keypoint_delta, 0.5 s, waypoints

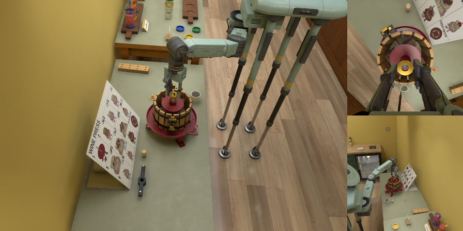R 60 915 963, 1 100 0, -85 1 52, 38. Base. Camera 1180, 5 74 67, 100 -6 0

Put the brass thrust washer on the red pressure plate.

R503504504486500498501499488 B500500500
